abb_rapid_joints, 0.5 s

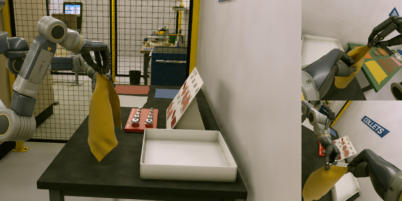R joints 29 77 -21 87 76 -95 -19, 542 -135 356, 32 28 -91, 47 79 40, 0, tips 14 45 123, 22 51 126, 5 48 126, -12 47 122, -28 49 110. L joints 34 87 -79 98 80 -34 82, 514 -84 265, -14 -88 -46, -99 15 1, 0, tips 18 -41 125, 26 -53 127, 6 -49 125, -10 -41 62, -22 -40 56. Torso joints 541. Base. Camera 771 -1197 554, -5 96 -27, 100 6 2
T_ROB_R: MoveAbsJ [29.2,77.3,-21.4,87.1,76.4,-94.6,-19.5], vmax, fine, tool0;
T_ROB_R: g_MoveTo 0.0;
T_ROB_R: Set_thumb [14.3,44.6,123.3];
T_ROB_R: Set_index [22.2,51.3,126.0];
T_ROB_R: Set_middle [4.6,47.5,125.7];
T_ROB_R: Set_ring [-12.3,47.0,121.8];
T_ROB_R: Set_little [-27.8,49.3,109.6];
T_ROB_L: MoveAbsJ [34.2,86.7,-78.9,98.5,79.9,-33.8,82.0], vmax, fine, tool0;
T_ROB_L: g_MoveTo 0.0;
T_ROB_L: Set_thumb [17.6,-41.3,125.0];
T_ROB_L: Set_index [26.3,-53.5,126.5];
T_ROB_L: Set_middle [6.5,-49.2,125.3];
T_ROB_L: Set_ring [-9.9,-41.1,62.3];
T_ROB_L: Set_little [-21.5,-40.2,55.8];
Set_torso [540.9];
Set_base [0.0,0.0,0.0];

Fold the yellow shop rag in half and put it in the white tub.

T_ROB_R: MoveAbsJ [29.9,77.0,-22.6,91.3,72.1,-93.4,-15.1], vmax, fine, tool0;
T_ROB_R: Set_thumb [20.7,79.3,102.5];
T_ROB_R: Set_index [17.9,27.1,113.9];
T_ROB_R: Set_middle [4.9,35.5,118.5];
T_ROB_R: Set_ring [-12.3,46.9,121.8];
T_ROB_R: Set_little [-27.7,49.2,109.6];
T_ROB_L: MoveAbsJ [35.5,88.7,-79.8,99.7,78.2,-36.2,84.1], vmax, fine, tool0;
T_ROB_L: g_MoveTo 0.2;
T_ROB_L: Set_thumb [15.3,-45.7,122.9];
T_ROB_L: Set_index [22.8,-45.2,124.0];
T_ROB_L: Set_middle [6.2,-46.8,124.2];
T_ROB_L: Set_ring [-9.9,-41.1,62.1];
T_ROB_L: Set_little [-21.3,-40.2,55.8];
Set_base [-0.2,0.0,0.0];
